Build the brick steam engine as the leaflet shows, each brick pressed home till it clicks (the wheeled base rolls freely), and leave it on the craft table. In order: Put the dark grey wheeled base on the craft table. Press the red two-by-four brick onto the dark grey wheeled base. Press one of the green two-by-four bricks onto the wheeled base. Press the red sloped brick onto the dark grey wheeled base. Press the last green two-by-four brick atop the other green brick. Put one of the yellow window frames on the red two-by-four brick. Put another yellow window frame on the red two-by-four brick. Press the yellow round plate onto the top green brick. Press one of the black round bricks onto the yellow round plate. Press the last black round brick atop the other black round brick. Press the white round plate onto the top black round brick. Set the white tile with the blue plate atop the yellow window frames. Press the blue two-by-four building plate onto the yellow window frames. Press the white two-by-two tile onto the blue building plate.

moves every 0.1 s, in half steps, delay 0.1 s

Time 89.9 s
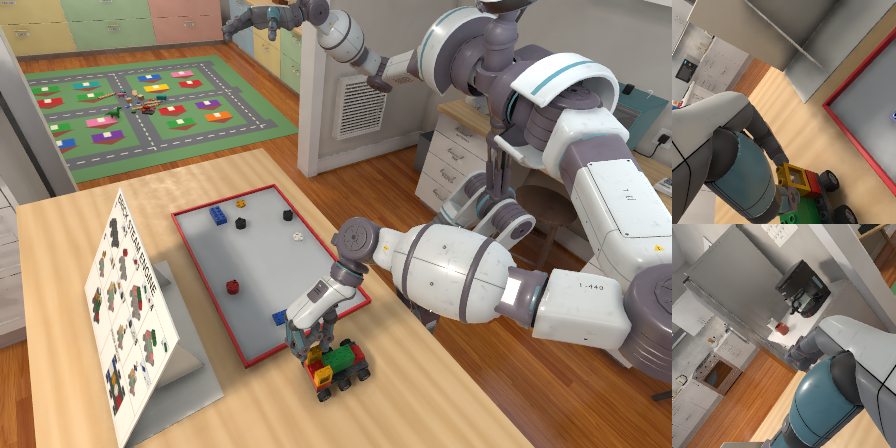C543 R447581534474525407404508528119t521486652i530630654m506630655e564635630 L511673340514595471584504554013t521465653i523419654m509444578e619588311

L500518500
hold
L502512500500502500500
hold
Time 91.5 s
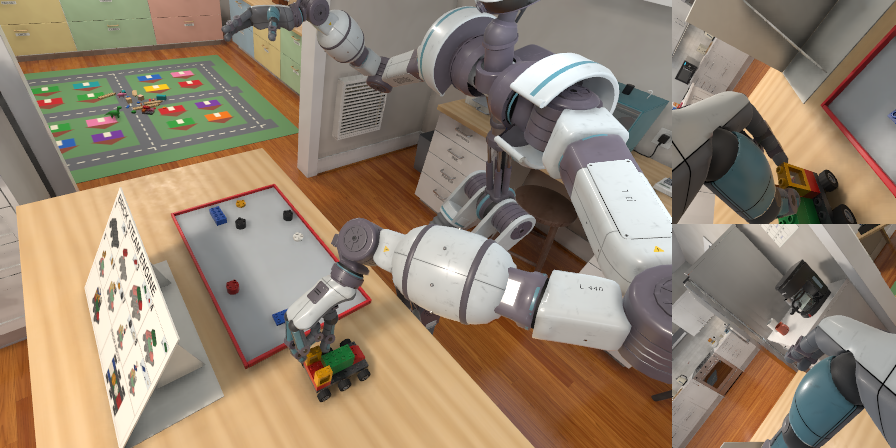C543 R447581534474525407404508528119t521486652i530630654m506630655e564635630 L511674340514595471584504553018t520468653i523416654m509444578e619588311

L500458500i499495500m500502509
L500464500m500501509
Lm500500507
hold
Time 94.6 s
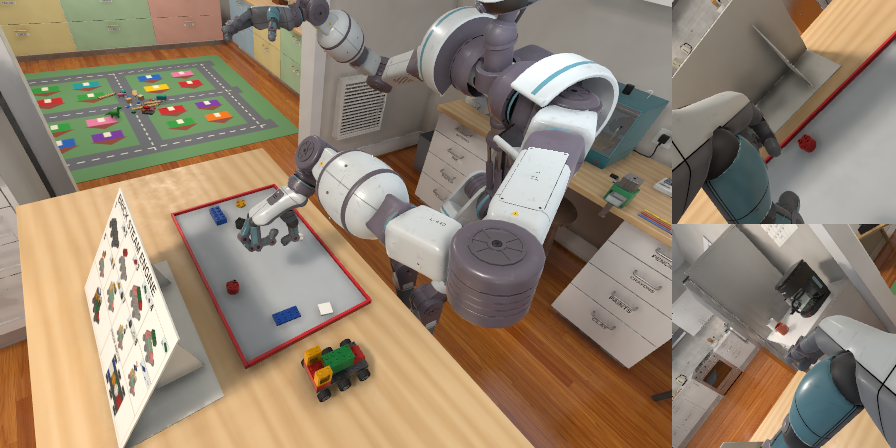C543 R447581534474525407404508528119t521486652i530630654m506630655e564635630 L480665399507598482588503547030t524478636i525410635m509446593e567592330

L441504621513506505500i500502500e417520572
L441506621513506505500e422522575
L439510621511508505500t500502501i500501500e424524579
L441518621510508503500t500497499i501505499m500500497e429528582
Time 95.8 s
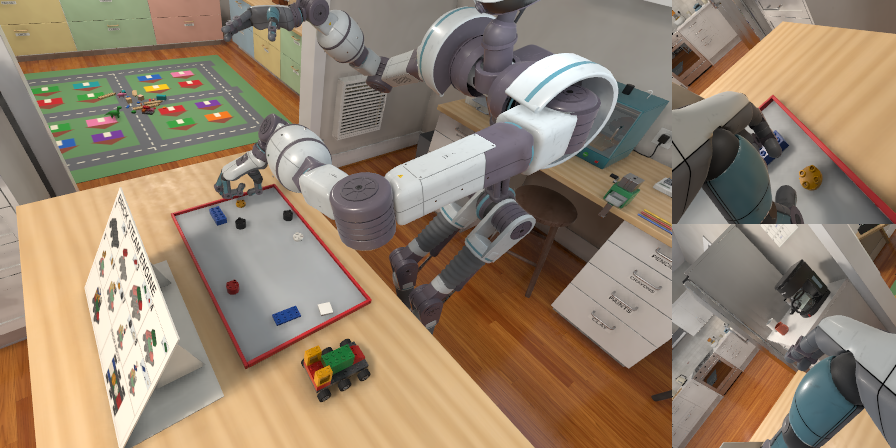C543 R447581534474525407404508528119t521486652i530630654m506630655e564635630 L446685468501600499593499536023t524472634i525411635m509446593e528610379

L500520498
hold
hold
hold
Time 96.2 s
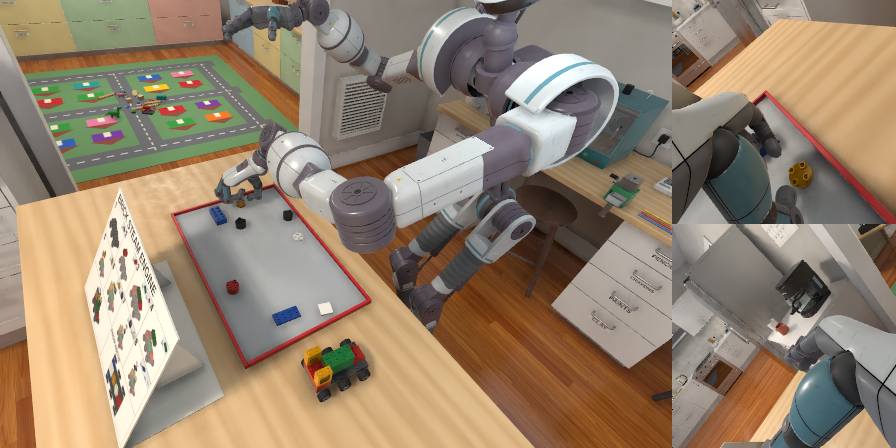C543 R447581534474525407404508528119t521486652i530630654m506630655e564636630 L445689468500600500593500536023t524472634i525411635m509446593e528614381

L497510510
L494520519
L494530519
L495530509t500498500i500501501
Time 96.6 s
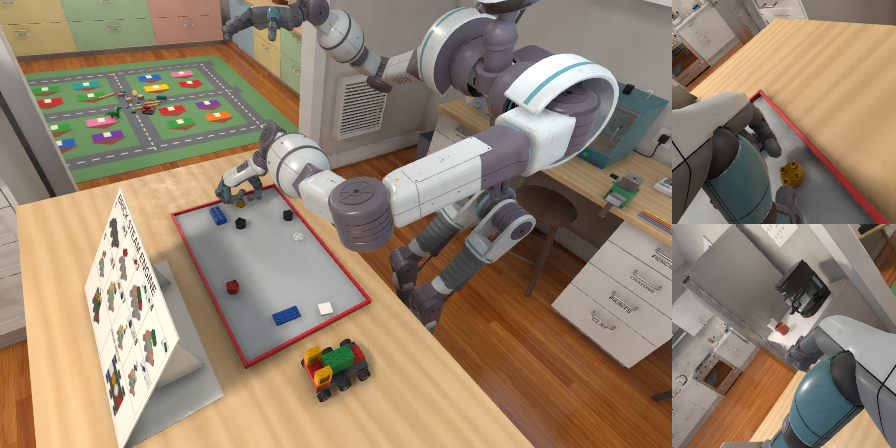C543 R447581534474525407404508528119t521486652i530630654m506630655e564636630 L445692471500600500593500536023t524472634i525411635m509446593e528615382

L500524502t500495500i501505501
hold
Li501505500
Lt500498500i500505500
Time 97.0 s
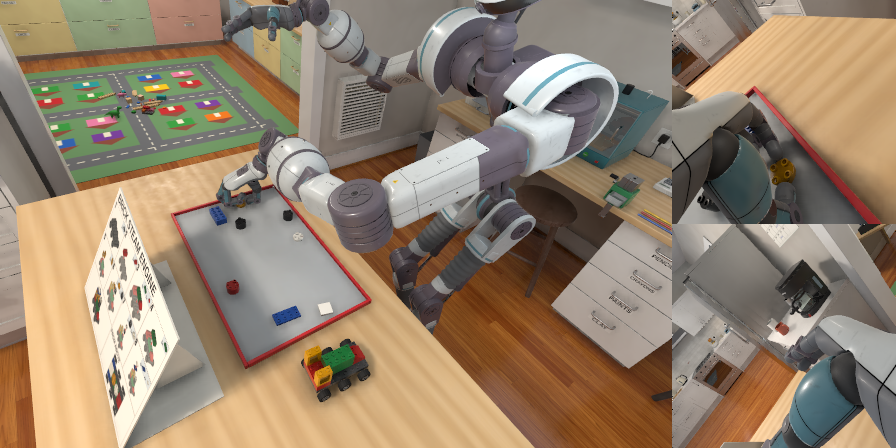C543 R447581534474525407404508528119t521486652i530630654m506630655e564636630 L444695471500600500593500536018t524469634i526415635m509446593e528618384

Li500505500
Lt500498500i500505500
Lt500499499i500503499m500500499
Lm500500498
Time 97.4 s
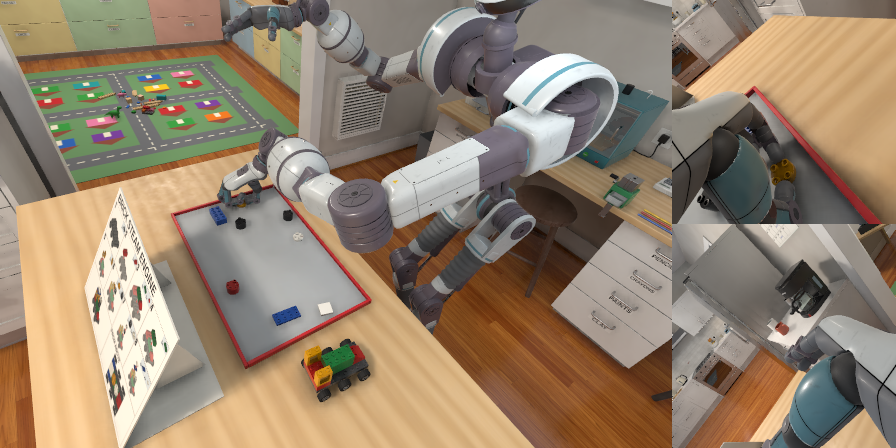C543 R447581534474525407404508528119t521486652i530630654m506630655e564636630 L444695471500600500593500536014t524467634i526420635m509446593e528618384

Lt500497499i501504499m500500497
Lm500500497
Lt500497499
L500498498
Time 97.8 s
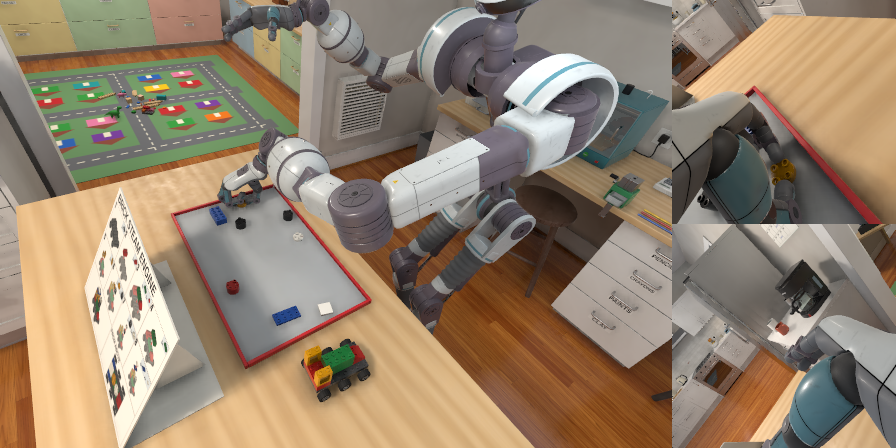C543 R447581534474525407404508528119t521486652i530630654m506630655e564636630 L444695471500600500593500536013t524466633i526420635m509446590e528618384

L502474496m500500499e497480490
L505444489e498464478
L518416466502508500500t500496499i500505498e512450444
L535412436502516500500e530446410
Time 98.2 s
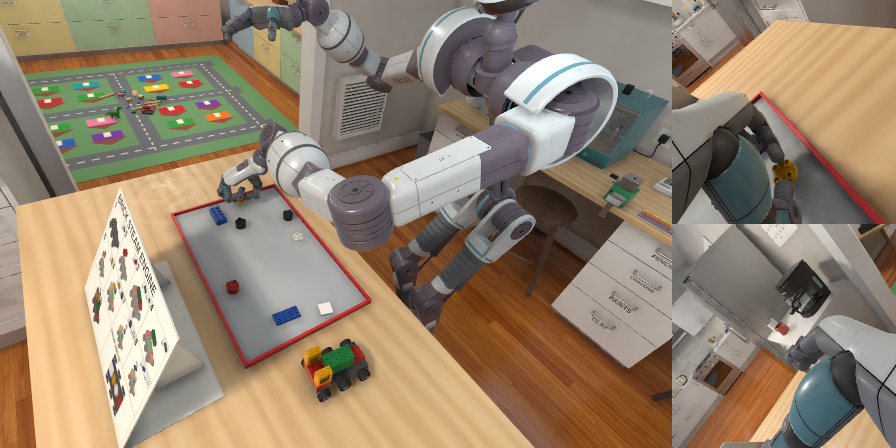C543 R447581534474525407404508528119t521486652i530630654m506630655e564636630 L445688470500600500593501536012t524466633i526421636m509446589e528614382

L548422408502522500500t500495499i501506498m500500499e553448381
L557442393502528500500t500494498m500500498e570454371
L562460386502532500500t500493497i501507497e588460367
L564470384502534500500e602462370
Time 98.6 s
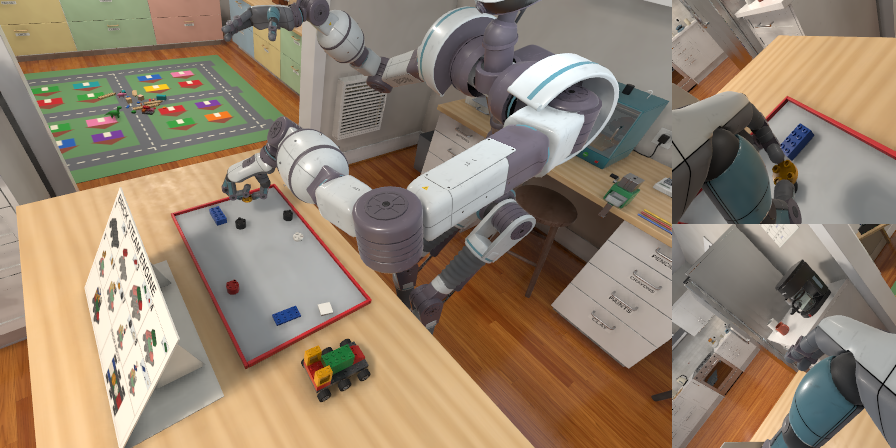C543 R447581534474525407404508528119t521486652i530630654m506630655e564636630 L454675455499600501597501523012t524466634i526421636m509445588e537604361

L565478382502536500500t501492497i501508497m500500499e613464377
L565482380502538500500e622462386
L567490380502538500500t501491496i502509496m500500499e629464395
L565490380504540500500e633462407
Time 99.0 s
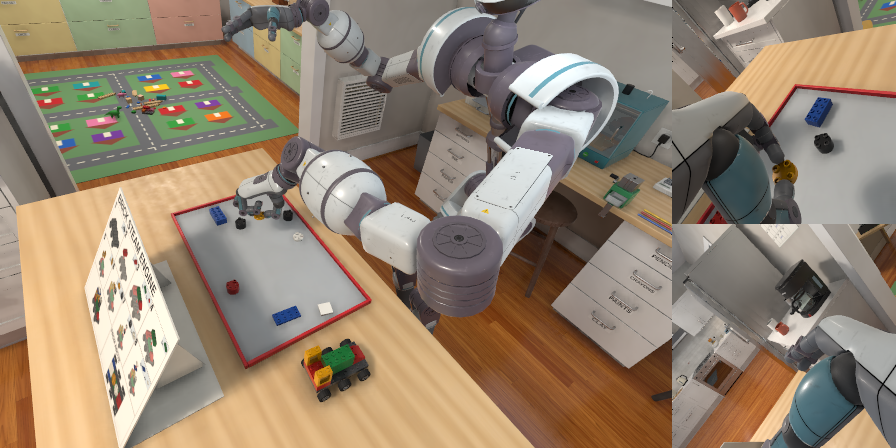C543 R447581534474525407404508528119t521486652i530630654m506630655e564636630 L468670429499600502600502495012t524466634i526421636m509445587e558597337

L565496380504540498500t501489496i502510495m500500499e632460419
L563498380504542498500e629460431
L563498382504540500500i501512495m500500498e625460444
L562500384504540500500t501488495i502512494
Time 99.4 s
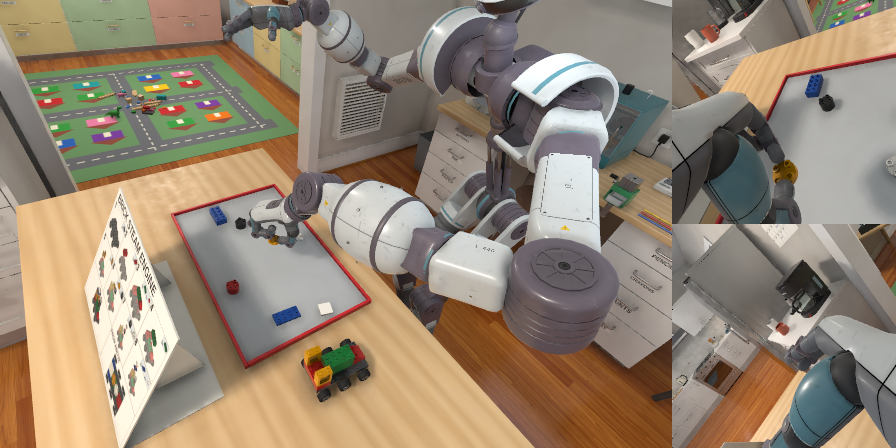C543 R447581534474525407404508528119t521486652i530630654m506630655e564636630 L480669409499600503596502471012t524466634i526421636m509445586e584589320

L560500387502538500500
L558500387502538498500t501487495i502513494m500500499
L560502387502536498500t502486494
L561500383504536498500i503514493m500500499
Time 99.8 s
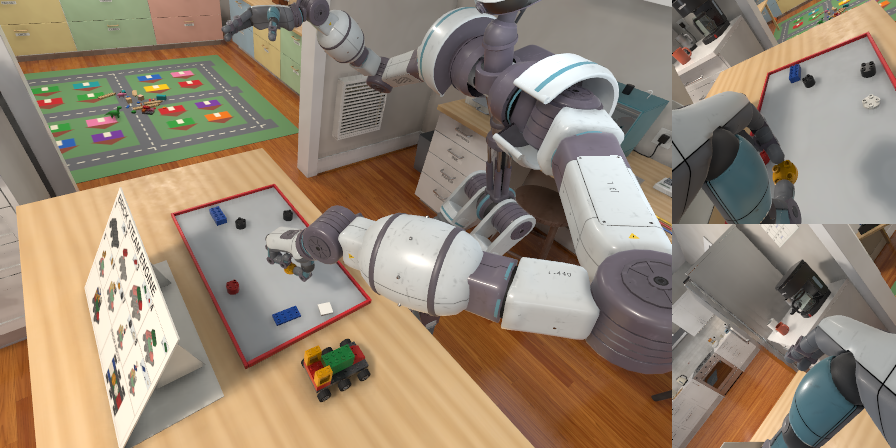C543 R447581534474525407404508528119t521486652i530630654m506630655e564636630 L494669384500600505583502444012t524466634i526421636m509445584e606585313

L563502380504536498500e579502489
L563502378502534498500t502484493i503515492m500500499e568496492
L563502380502532498500
L565504380502528496500
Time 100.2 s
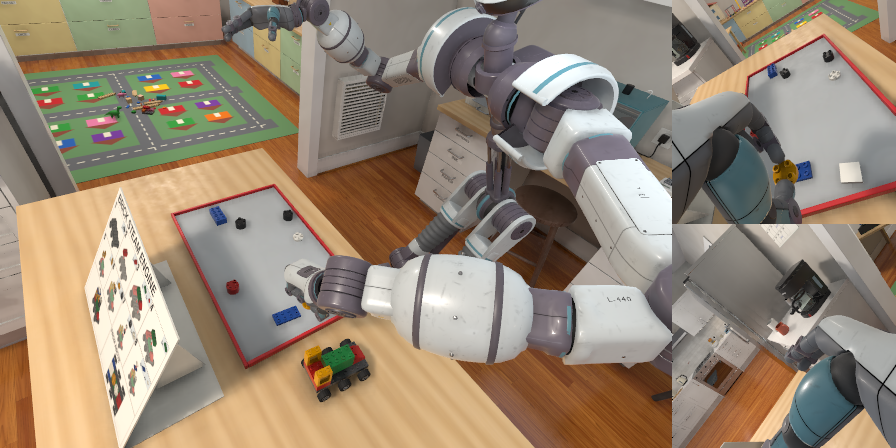C543 R447581534474525407404508528119t521486652i530630654m506630655e564636630 L507669361502600506567503426012t525466634i526421636m509445583e623585310

L562508386502522496500t502483493i503516492m500499499
L557516395500516498500
L538530427t501482492i503517491m500499498
L520542464e498500500
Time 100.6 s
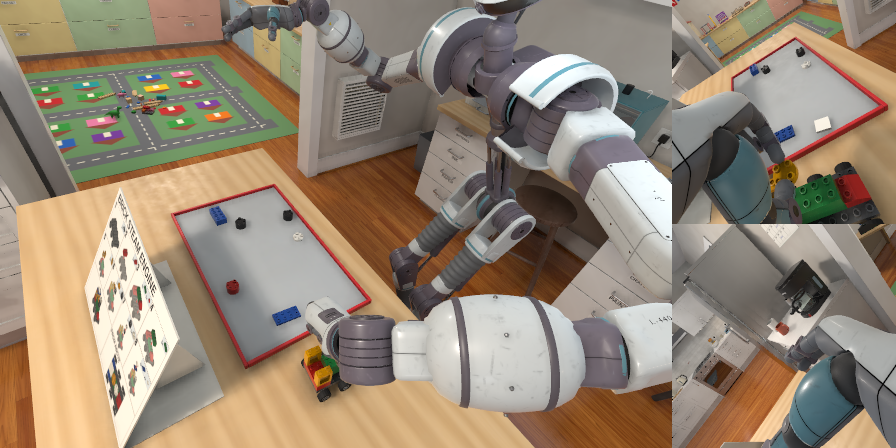C543 R447581534474525407404508528119t521486652i530630654m506630655e564636630 L519670339503600507556504417012t525466634i527421636m509445582e633586310

L503534492t501481491i503518490e486500500
L498516498t502481492i504518491m500500499e494502501
Lt502484493i503516492m500500498e498504500
Lt501488495i502512494m500500497
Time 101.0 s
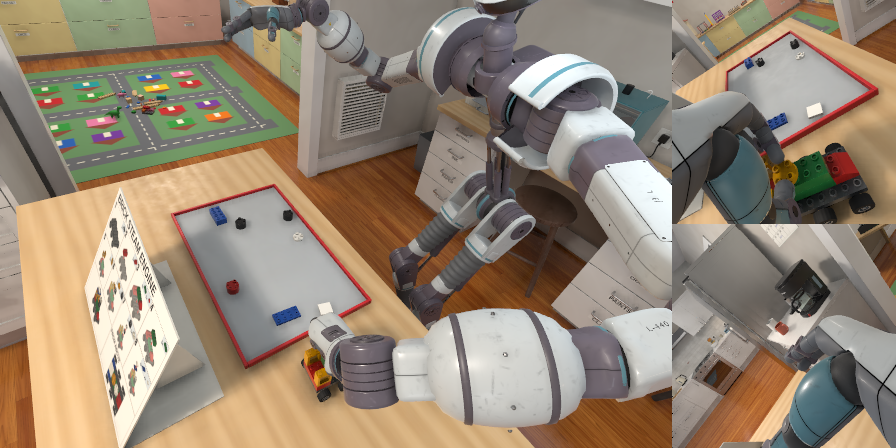C543 R447582534474525407404508528119t521486652i530630654m506630655e564636630 L520676337504600507556503417013t524466634i527421636m509444580e633586310

Lt501490496i501510495
Lm500500499
L498500502496494502500
L498502504494490503500
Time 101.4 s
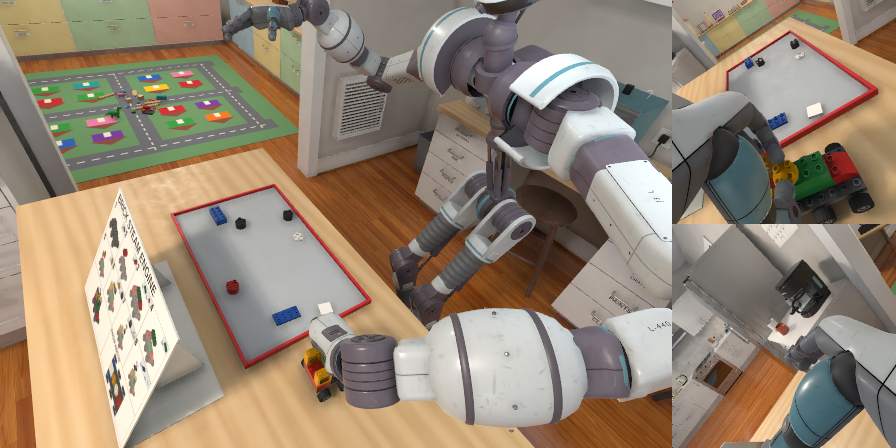C543 R447581534474525407404508528119t521486652i530630654m506630655e564636630 L520676337504600506556503417013t524466634i526421636m509444578e634586310

L500502504496492502500
L500504502
L498506502
L496506500
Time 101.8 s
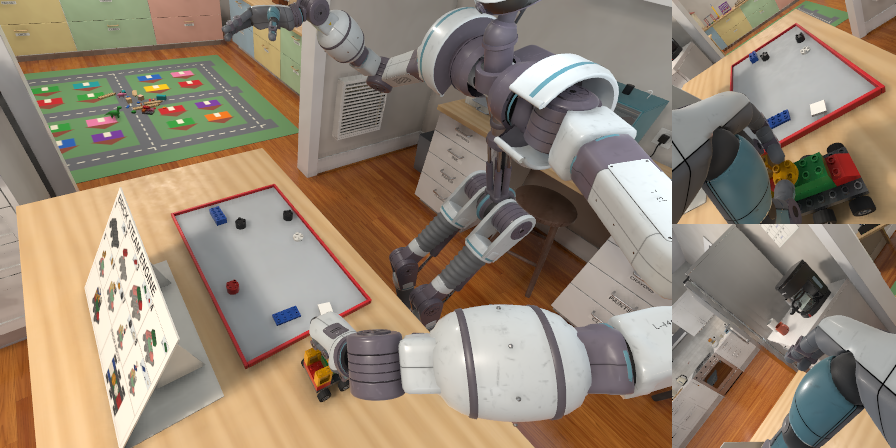C543 R447581534474525407404508528119t521486652i530630654m506630655e564636630 L520676337502600504560502420013t524466634i526421636m509444578e635586310

L496504500
L498504500
L500504502
L500506500
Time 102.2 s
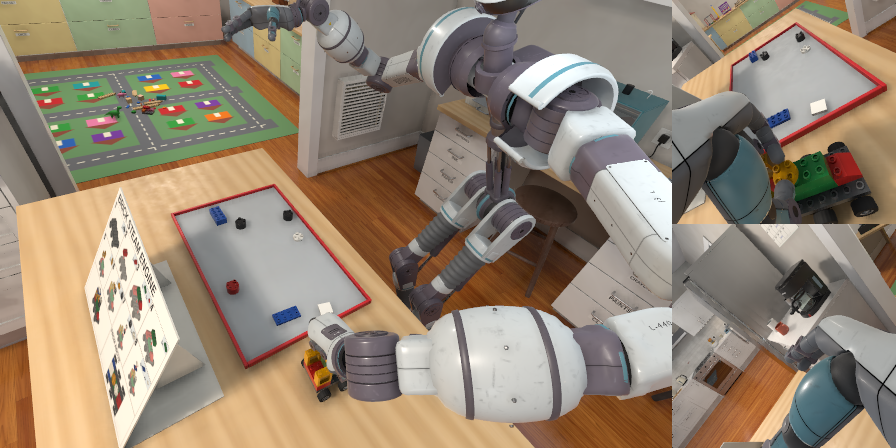C543 R447581534474525407404508528119t521486652i530630654m506630655e564636630 L519677337502600504560502420013t524466634i526421636m509444578e635586310

L500508500
L500510500t502488495i502512495m500500501
L502514500t502486494i502514493
L502520500t502483493i502516492
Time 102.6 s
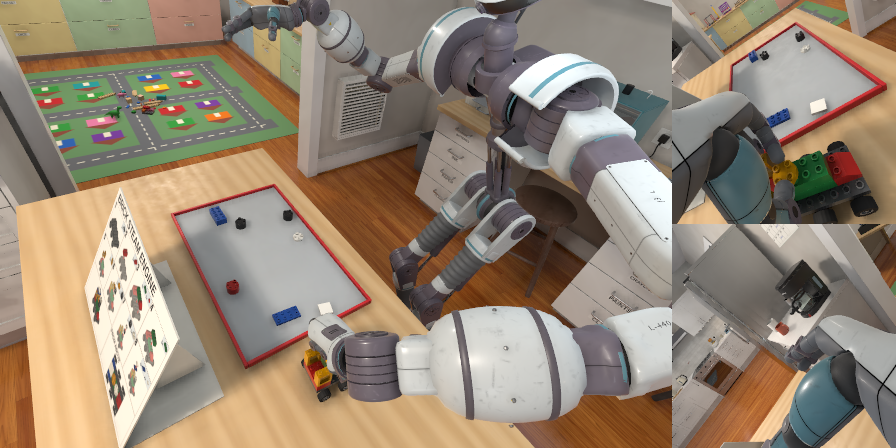C543 R447581534474525407404508528119t521486652i530630654m506630655e564636630 L520678337502600504560502420013t524466634i527421636m509444578e635586310

L500522500t502481492i503517491
L500522500t502479491i504519490
Lt502478490i504521489
hold
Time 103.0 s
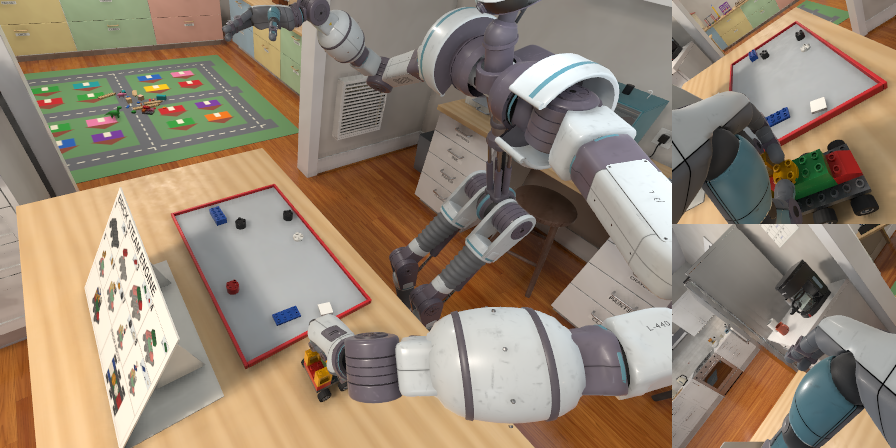C543 R448581534474525407404508528119t521486652i530630654m506630655e564636630 L519679337502600504560502420013t525466633i527421635m509444579e634587310

hold
L502512502t501485495i503514494
L502504502t500497499i500504499
L502502500t500501500i500499500
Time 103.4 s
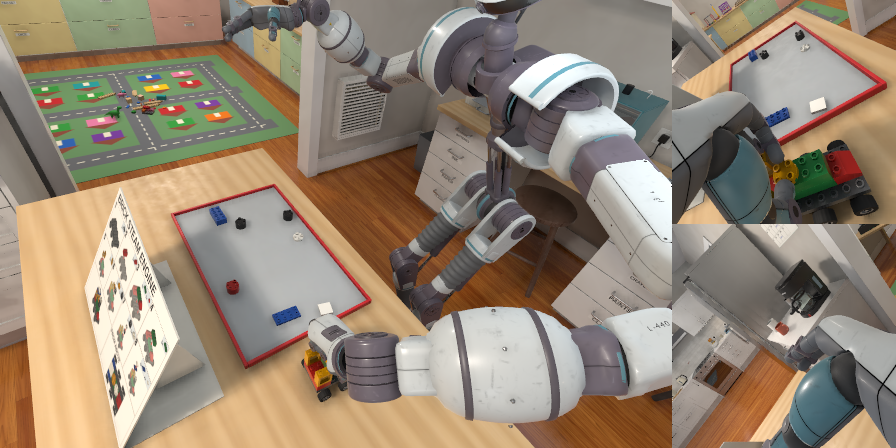C543 R448582534474525407404508528119t521486652i530630654m506630655e564636630 L520678337502600504560502420013t525466634i526421635m509444579e634587310

L500502500
Lt500502500i500498500
L500500500t500502500
Lt500505501i499496500
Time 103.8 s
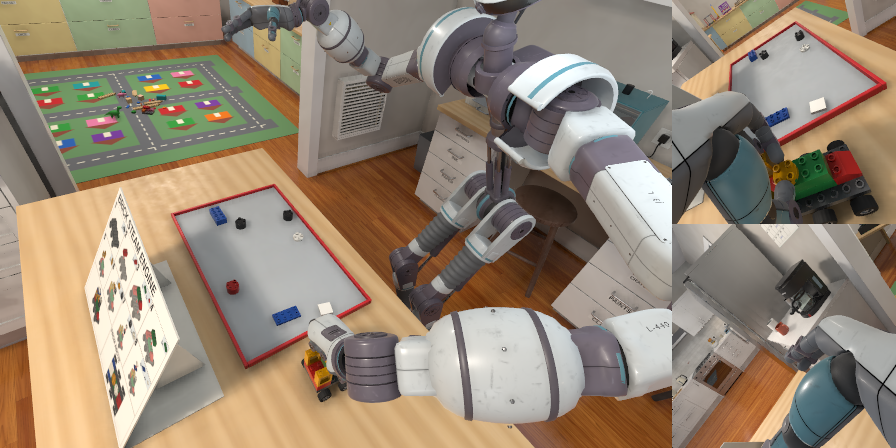C543 R447581534474525407404508528119t521486652i530630654m506630655e564636630 L520679338502600504560502420015t525467634i526420635m509444579e635587310

L500494500t500507501i499492500m500501505
L502476500t500505500m500500507
L499456506t500498499i500498500m500500507
L490450535t500500499i500498500m500500508
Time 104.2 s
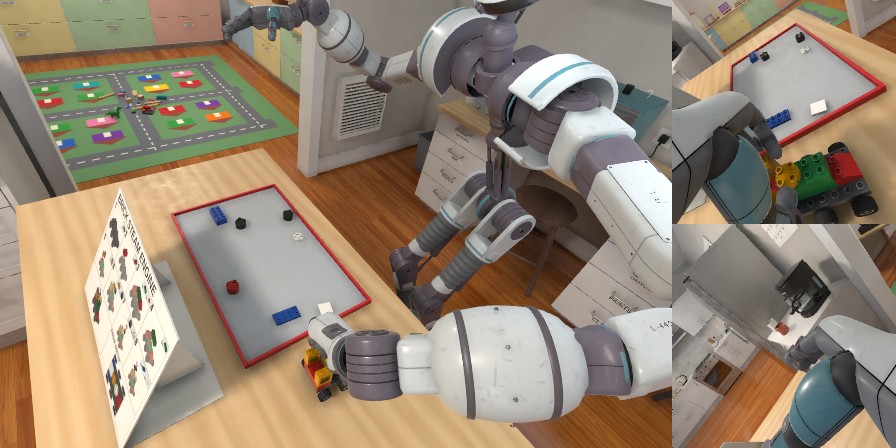C543 R447581534474525407404508528119t521486652i530630654m506630655e564636630 L520676337502600504560502420025t524474634i525413636m509445584e635586310

L480460571498502502500t500501499i500497499m500500506e488490499
L471476602496504504500t500503500m500501506e472492499
L465490619497504506500e458498501
L464498627497506508500e448504502
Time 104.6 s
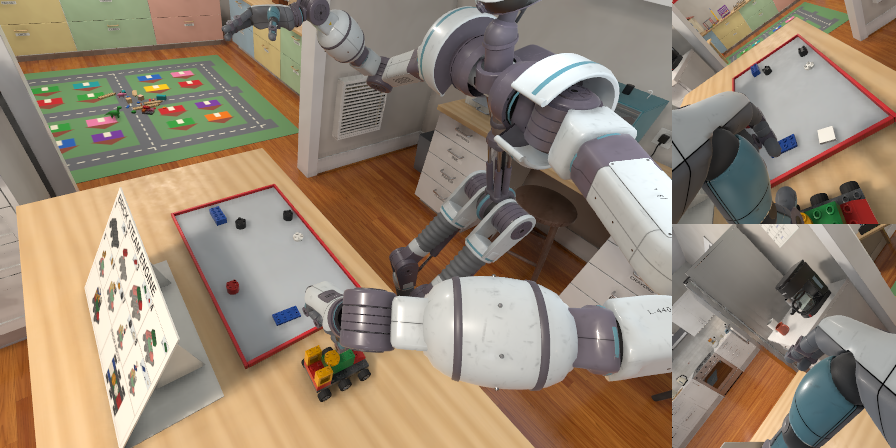C543 R447581534474525407404508528119t521486652i530630654m506630655e564635630 L515668352500600502558502419026t524474633i525410635m509445592e633584310

L464500629495506509500e440506503
L466500629495506511500e436502503
L466500629495506511500
L464498627495506513500
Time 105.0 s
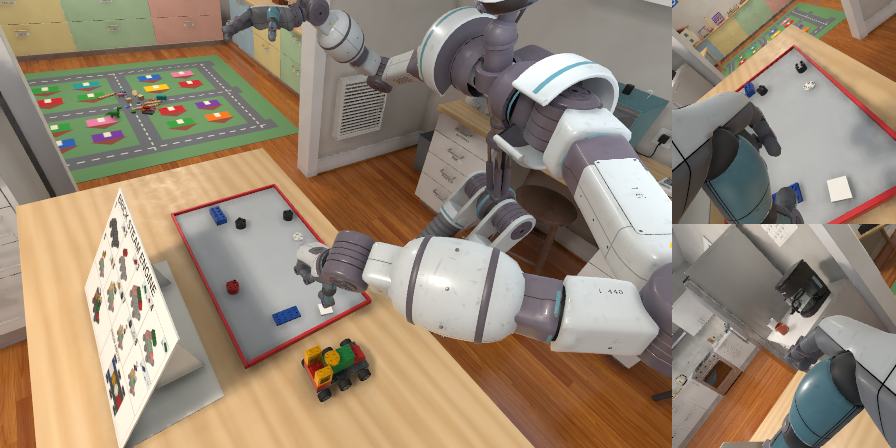C543 R447581534474525407404508528119t521486652i530630654m506630655e564636630 L508669375496600499556502417026t524474633i525410635m509446593e621585311

L464500629495508513500e415502513
L466502627495508513500
L466502627495508513500
L466504627495508513500
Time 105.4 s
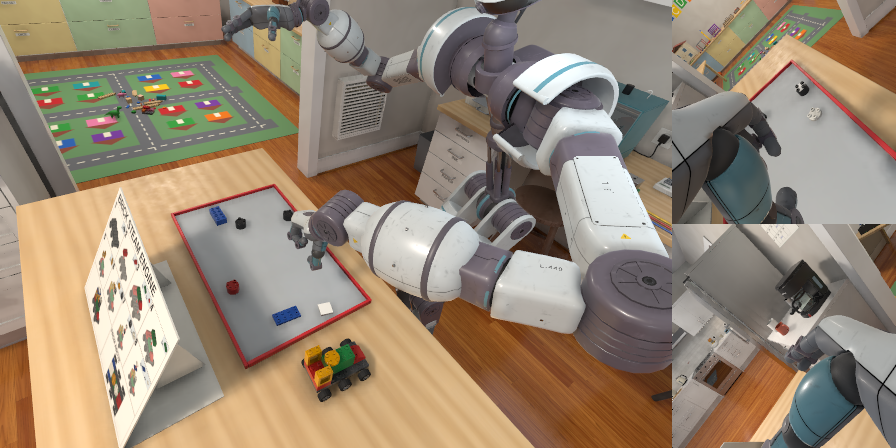C543 R447581534474525407404508528119t521486652i530630654m506630655e564635630 L499668403487599495551502414026t524474633i525410635m509446593e604586313

L466506627495506513500e398520538
L466510627497506512500e396524544
L466514627497506512500e395530552
L466522625497506512500
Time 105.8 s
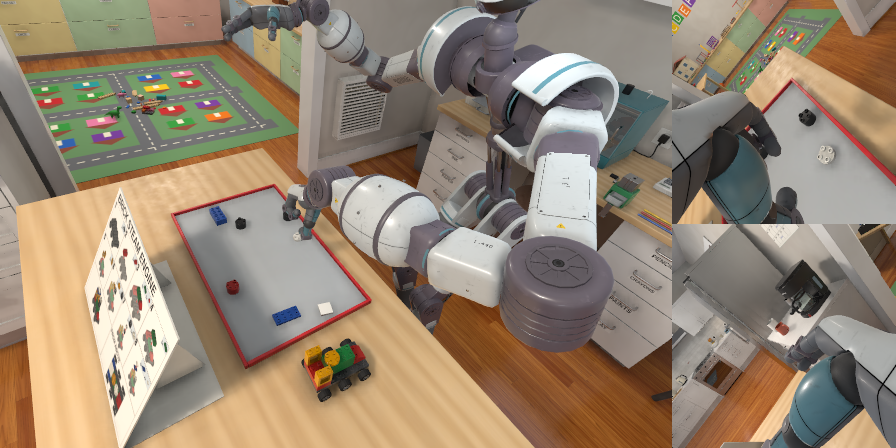C543 R447581534474525407404508528119t521486652i530630654m506630655e564635630 L493669425480598493547503412026t524474633i525410635m509446593e583589321

L463526623497506512500
L465542617497506510500
L470556606497504508500
L478564575499502506500e448562556
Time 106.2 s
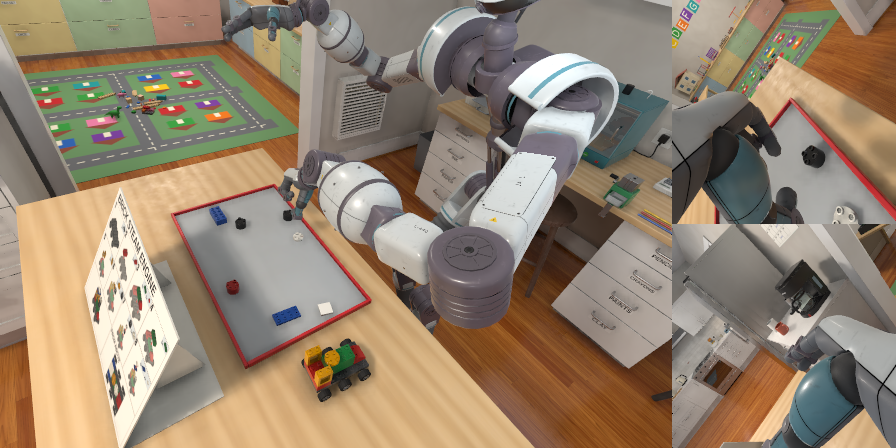C543 R447581534474525407404508528119t521486652i530630654m506630655e564635630 L484676453472596491542504409026t524474633i525410635m509446593e563599334

L487562542
L493542513
L498518502500500502500
L500502498
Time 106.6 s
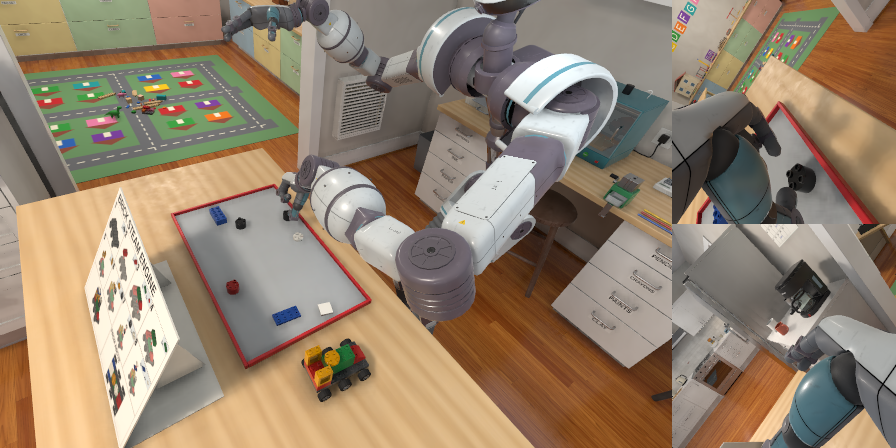C543 R447581534474525407404508528119t521486652i530630654m506630655e564636630 L482686461470595491542504409026t524474633i525410635m509446593e555609342

hold
hold
L498516498
L500530498t500498500i500501501
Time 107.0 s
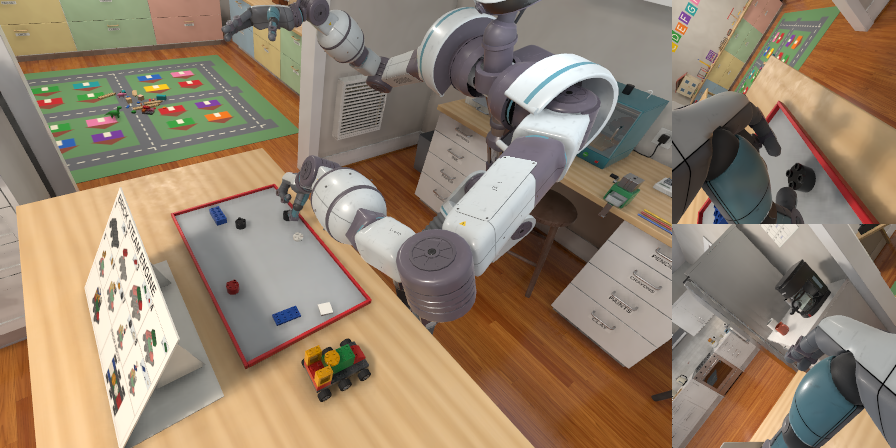C543 R447581534474525407404508528119t521486652i530630654m506630655e564636630 L482686461469595491542505409026t524474633i525410635m509446593e556610342

L500540500t500495500i500504501
L500536500t500495500
L500526500t500496500i501505500
Li501505500
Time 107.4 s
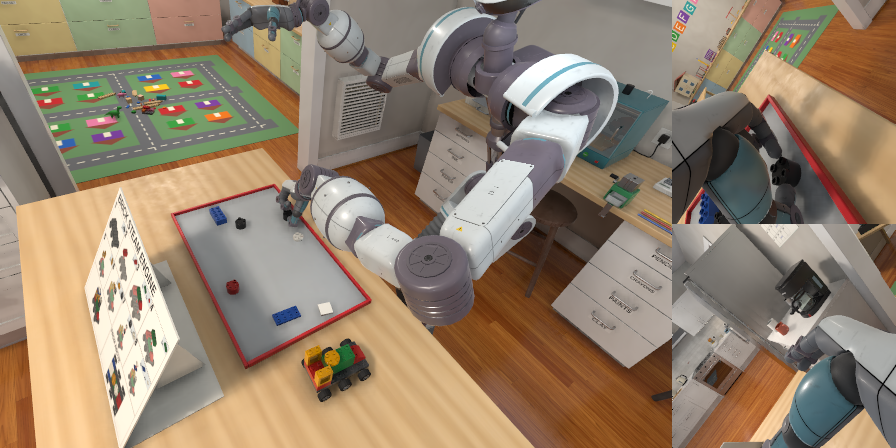C543 R447581534474525407404508528119t521486652i530630654m506630655e564636630 L482694461470595491542504409020t524470633i525413636m509446593e556614343

Lt500498500i501505500
Li500505500
Lt499497500i500505500
L500496500t500499499i500503499
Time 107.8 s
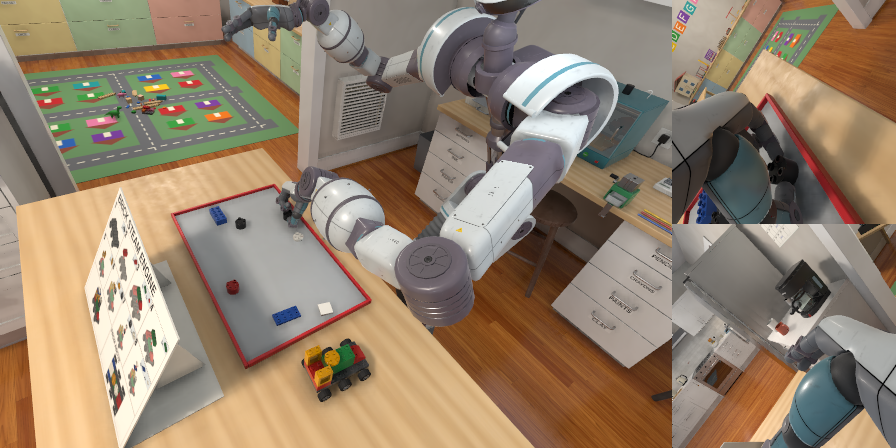C543 R447581534474525407404508528119t521486652i530630654m506630655e564636630 L482694461470595491542505409016t524468634i526418636m509446593e557615344

L502470496t501492497i502508496m500500497
L504440485t502486494i503514493m500501496e504456481
L515418454t502484494i503515493e525434457
L530418422500498500500t502483494i503516493m500500496e555426436
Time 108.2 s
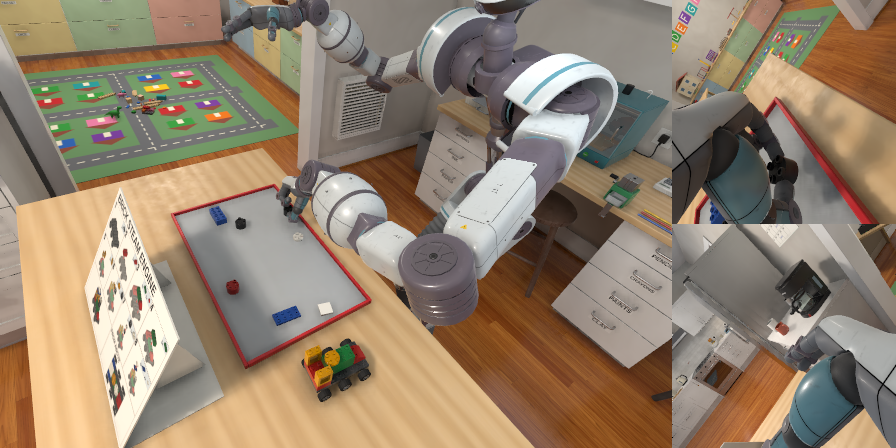C543 R447581534474525407404508528119t521486652i530630654m506630655e564636630 L482689460469595491542505409013t524467633i527420635m509446590e557612342

L540434393500496500500m500500496e584434422
L545450378500496500500m500500496e604438420
L548468372500496498500m500500496e614446425
L548478370500494498500e621450432
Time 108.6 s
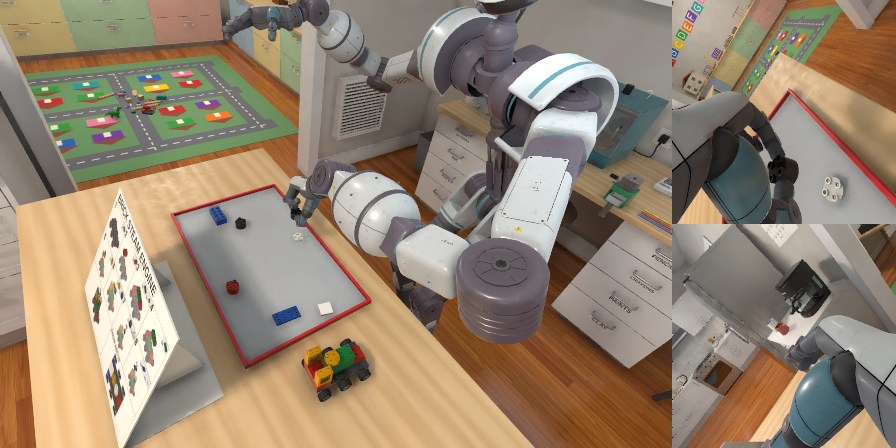C543 R447581534474525407404508528119t521486652i530630654m506630655e564636630 L490674438469594490544505410012t524466633i528420635m509446585e572598328

L548488370i501517493m500500496
L548492368498494498500
L549494366498494498500m500499497
L549498366500494498500
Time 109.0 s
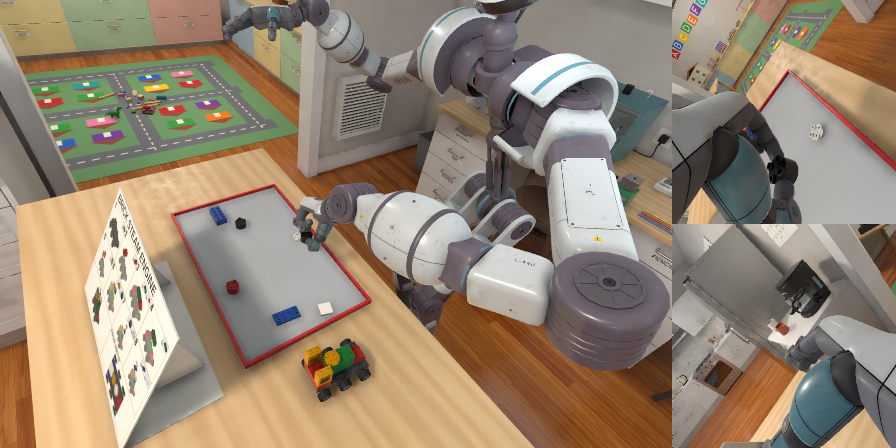C543 R447581534474525407404508528119t521486652i530630654m506630655e564636630 L499671415469594489546505412012t524466633i526420635m509446581e597590315

L547502366500494498500e628470476
L546502368m500499499e621474485
L546500368498494498500e618480491
L548502368e614490497
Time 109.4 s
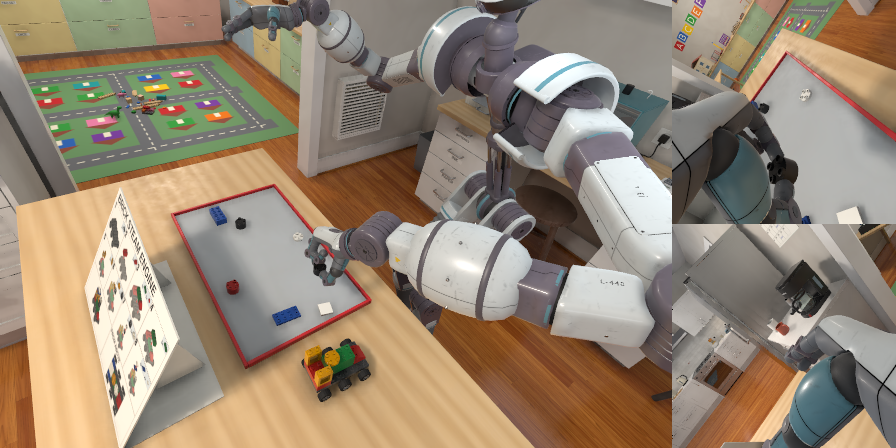C543 R447581534474525407404508528119t521486652i530630654m506630655e564636630 L510670386470595488550505413013t524466633i526420635m509445579e623584310

L548502368500494498500e605496504
L548500368e599492507
L548504368500496498500
L545510376498496498500
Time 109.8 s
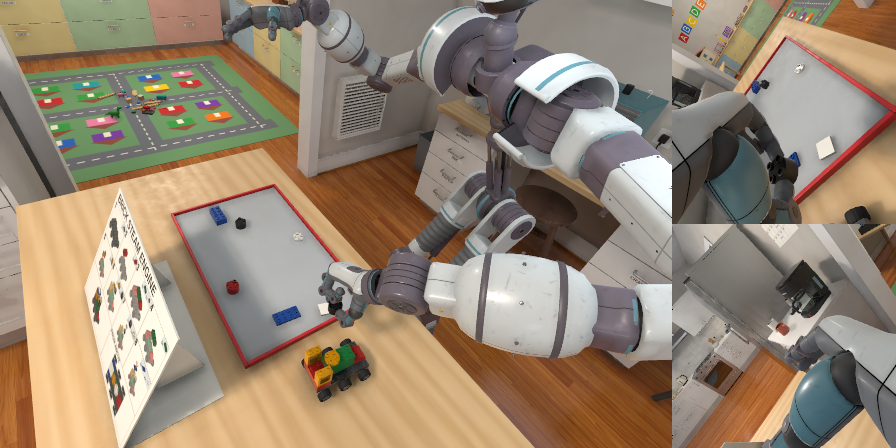C543 R447581534474525407404508528119t521486652i530630654m506630655e564636630 L519670362470595487552505415013t524466633i526420635m509444579e645582311

L534518404
L523530435
L511524469
L503510490
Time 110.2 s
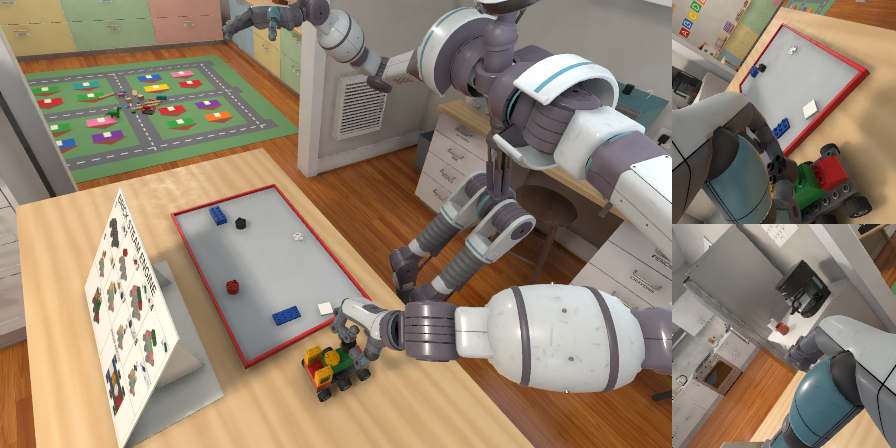C543 R447581534474525407404508528119t521486652i530630654m506630655e564636630 L527675342471595487554505416013t524466633i526420635m509444579e656582312

hold
hold
hold
L498502500502498500500
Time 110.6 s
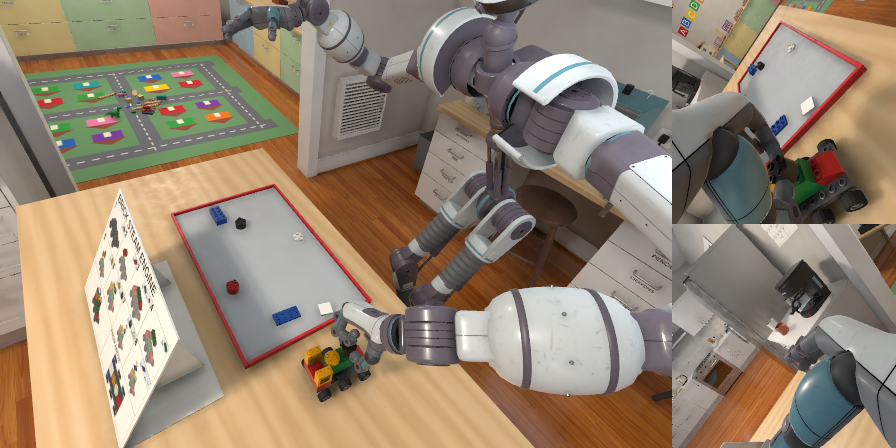C543 R447581534474525407404508528119t521486652i530630654m506630655e564636630 L527675341471595486554504416013t524466633i526420635m509444579e656582313

L496504500502496498500
L496506500
L496506500
L496506500500498500500
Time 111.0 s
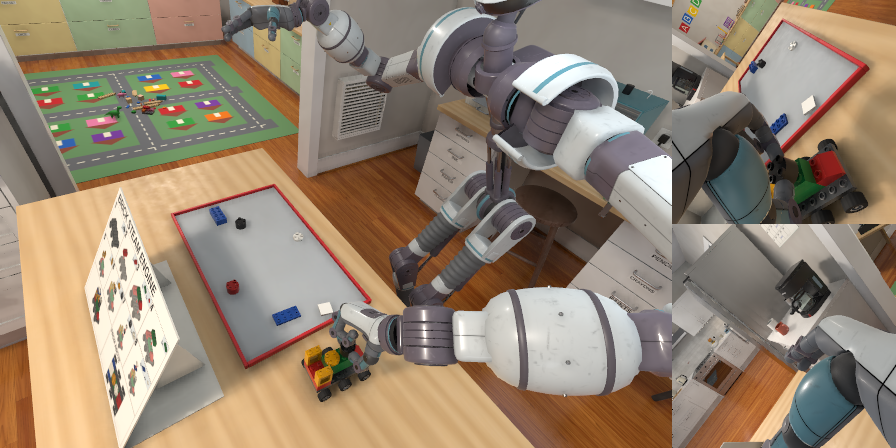C543 R447581534474525407404508528119t521486652i530630654m506630655e564636630 L527676341473595486555504417013t524466633i526420635m509444579e656583312

L498506500
L498506500
hold
L500506500
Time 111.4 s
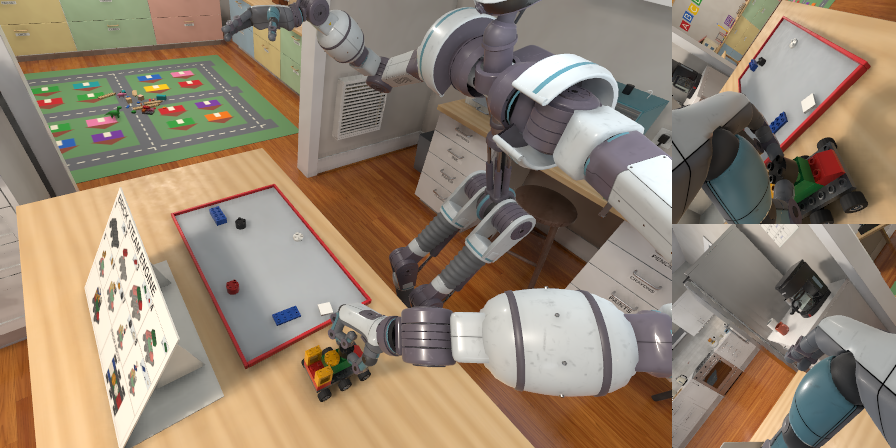C543 R447581534474525407404508528119t521486652i530630654m506630655e564636630 L526677341473595486556504417013t524466633i526420635m509444579e655583312

L502508500
L502512500
L500516500
L500520500502500500500
